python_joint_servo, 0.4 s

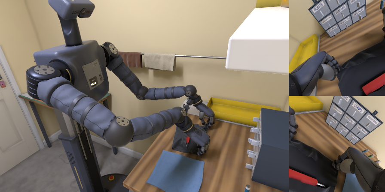R joints 66 12 -94 73 34 -62 85, 617 14 158, -2 11 -99, 100 -9 -3, 0, tips 13 48 124, 22 50 126, 3 47 125, -12 47 122, -28 49 109. L joints 28 13 -11 77 21 -67 4, 640 211 151, -3 -10 -99, -99 10 2, 0, tips 17 -49 120, 19 -61 125, 4 -56 124, -12 -54 122, -27 -56 109. Torso joints 830. Base. Camera 608 -654 768, -32 84 -44, 95 31 -8
right.servo_j([1.155, 0.207, -1.632, 1.274, 0.590, -1.080, 1.490])
right.gripper.move(0.000)
right.move_thumb(0.013, 0.048, 0.124)
right.move_index(0.022, 0.050, 0.126)
right.move_middle(0.003, 0.047, 0.125)
right.move_ring(-0.012, 0.047, 0.122)
right.move_little(-0.028, 0.049, 0.109)
left.servo_j([0.491, 0.223, -0.199, 1.350, 0.360, -1.171, 0.073])
left.gripper.move(0.000)
left.move_thumb(0.017, -0.049, 0.120)
left.move_index(0.019, -0.061, 0.125)
left.move_middle(0.004, -0.056, 0.124)
left.move_ring(-0.012, -0.054, 0.122)
left.move_little(-0.027, -0.056, 0.109)
torso.move(0.830)
base.move(0.000, 0.000, 0.000)

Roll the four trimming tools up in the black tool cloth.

right.servo_j([1.149, 0.212, -1.644, 1.310, 0.538, -1.105, 1.529])
right.move_thumb(0.015, 0.039, 0.124)
right.move_index(0.022, 0.056, 0.126)
right.move_middle(0.004, 0.054, 0.125)
right.move_ring(-0.012, 0.056, 0.121)
right.move_little(-0.028, 0.057, 0.109)
left.move_thumb(0.019, -0.068, 0.109)
left.move_index(0.020, -0.042, 0.118)
left.move_middle(0.004, -0.050, 0.121)
